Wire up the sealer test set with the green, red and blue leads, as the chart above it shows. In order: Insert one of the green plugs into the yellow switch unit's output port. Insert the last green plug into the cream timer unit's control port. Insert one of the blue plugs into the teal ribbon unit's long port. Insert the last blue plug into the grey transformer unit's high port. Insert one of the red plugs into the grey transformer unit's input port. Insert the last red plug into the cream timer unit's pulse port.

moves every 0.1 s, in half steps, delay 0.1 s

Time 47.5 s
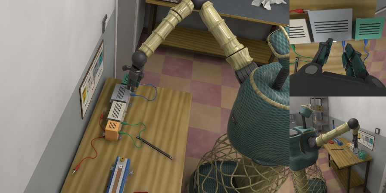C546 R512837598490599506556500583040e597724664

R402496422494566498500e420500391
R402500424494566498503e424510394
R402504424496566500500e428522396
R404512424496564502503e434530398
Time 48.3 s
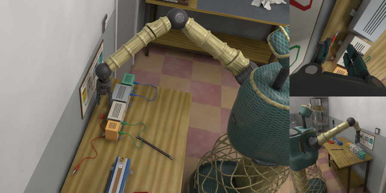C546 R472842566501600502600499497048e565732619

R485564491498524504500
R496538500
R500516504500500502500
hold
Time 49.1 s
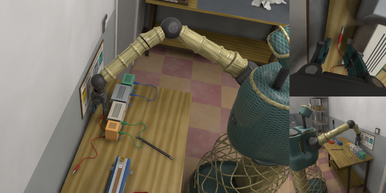C546 R467856562500600500597500477048e559740613

R500510500500500500497
R502524500500498500487
R504544500
R506558502500498500495e488530501
R504562502e486536501
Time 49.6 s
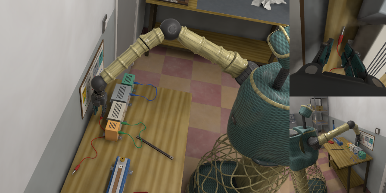C546 R467861562500600500598500478035e558743612

R502556500e488532497
R502542498
R502524498
R502510500
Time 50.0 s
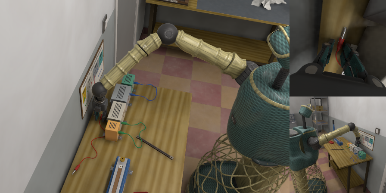C546 R468873563500600500598500479030e556749611

R500504500
R500504500
hold
hold
R500504500500500500490
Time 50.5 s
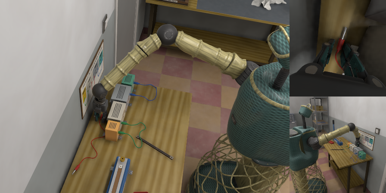C546 R468874563500600500598500479029e555750611

R500504500500500500490
R500504500502500500490
R500504500502500500481
hold
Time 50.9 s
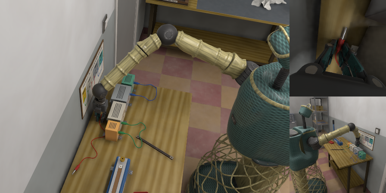C546 R468874563500600500598500479019e555750611

hold
hold
hold
R500496500
R500484500
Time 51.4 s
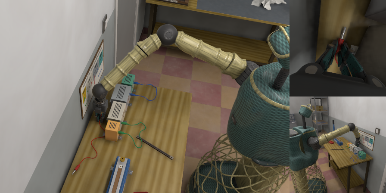C546 R468874562500600500598500479013e555750611

R500460500
R500434498e515466511
R500418498e519460514
R500410496e521454510
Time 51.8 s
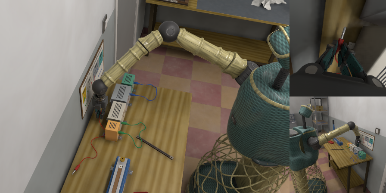C546 R468866563500600500598500479013e557745612

R501402490e522452506
R499394482e522450498
R498388472e521452488
R497384460e520452478
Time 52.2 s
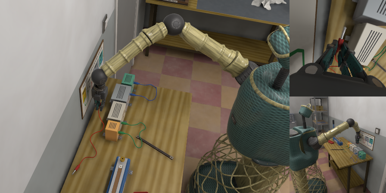C546 R468842560499600500598501479013e562735614

R498382450e518454471
R498382446e517458465
R497380442e517462461
R497384442e513466457
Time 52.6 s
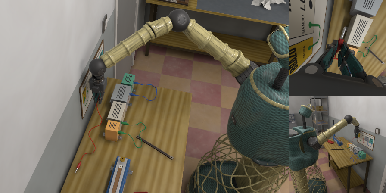C546 R468817549500600500598500479013e566725608

R497386440e512470453
R495386435e510476449
R495388435
R495388431
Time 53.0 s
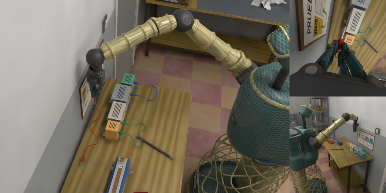C546 R467792536500600500598500479013e569718598

R495390433e505490434
R497390440e505496438
R500390450500492500500e505496440
R505390462500480500500e506498446
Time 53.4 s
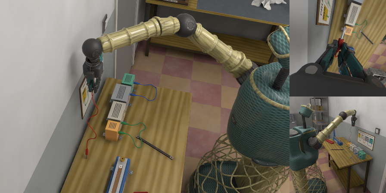C546 R466768523500600500598500480013e570715584

R512388477500468500500
R518394495500462500500
R535406515500460500500
R558424529500460500500
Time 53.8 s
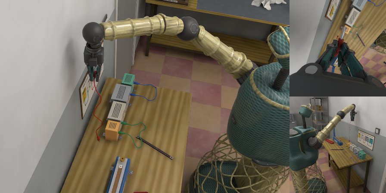C546 R468747519500600500600500500013e572713574

R581446537500460500500e551432586
R593464540500460498500e558438605
R599482540498460498500e558444607
R599496536498460498500e558456605
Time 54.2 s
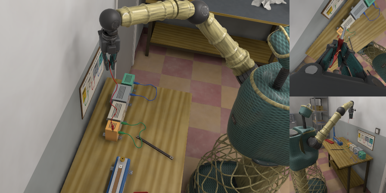C546 R487734527499600500594501534013e583700590

R602506534500460498500e554468601
R604514530500462496500e549478594
R602522524500462496500e545486588
R601532518500460498500e539494583
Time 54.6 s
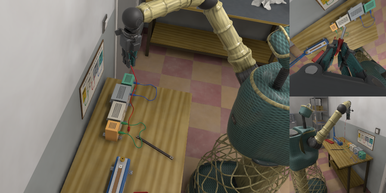C546 R509736534499600500580501560013e596692612

R599540512500460498500e534502577
R598544508498460496500e529508568
R594552503498460496500e521512564
R590558499500460498500e513516557
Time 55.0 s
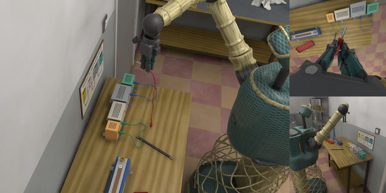C546 R530744537499600500558501581013e604691629

R586566499500460498500e508520551
R582574501500460498500e504526548
R571586510500462498500e496532550
R556598523500466498500e490538551
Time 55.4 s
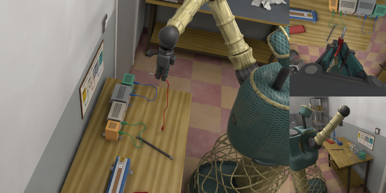C546 R549759537499600500532500595013e607695641

R531606537498476498500e488542551
R506610547e486546549
R486610555e482550547
R467606562e481552543
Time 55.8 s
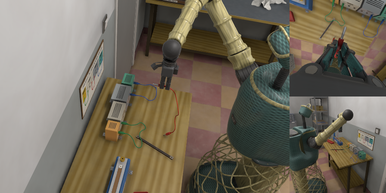C546 R554782545500600500518500598013e605704652

R459604565e481554541
R459604561e481554537
R463608559502500500500e479554532
R465608555e480552528
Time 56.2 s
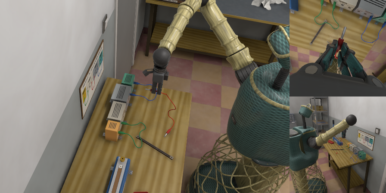C546 R545805559500600499518501598013e601716661

R470612554e480552526
R474614552e480552524
R478616550e480552521
R480618547e479552516
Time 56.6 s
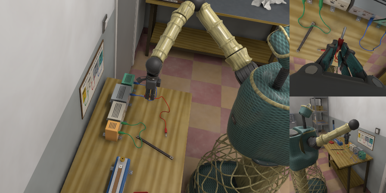C546 R539830571501600500518500598013e596727667

R481616543e477552514
R481614543e477552512
R477598536e478544504
R470570526e478534496
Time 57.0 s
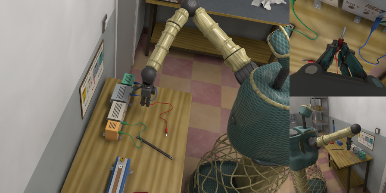C546 R534855580501600500518500598013e591739670

R467542515
R475520506
R486508503
hold
